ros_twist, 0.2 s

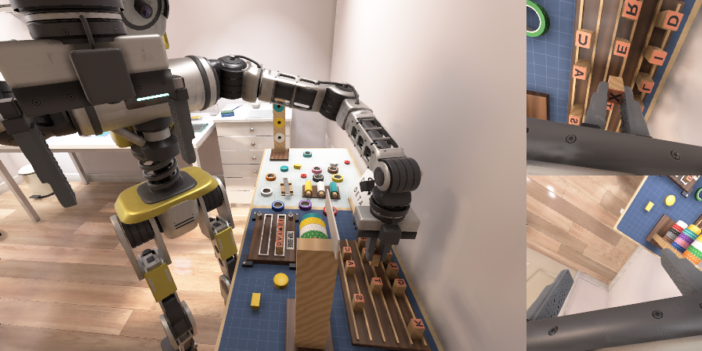R 387 -115 410, 0 0 -100, 0 100 0, 110. L 503 272 84, 0 0 -100, 71 70 0, 17. Base. Camera 650 -143 526, -69 52 -51, 63 78 -5

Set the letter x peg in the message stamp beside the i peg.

right_twist: {linear: {x: 0.000, y: 0.000, z: 0.000}, angular: {x: 0.00, y: 0.00, z: 0.00}}
right_gripper: {position: 0.110}
left_twist: {linear: {x: 0.000, y: 0.001, z: 0.151}, angular: {x: 0.00, y: 0.00, z: 0.00}}
left_gripper: {position: 0.000}
cmd_vel: {linear: {x: 0.000, y: 0.000}, angular: {z: 0.00}}
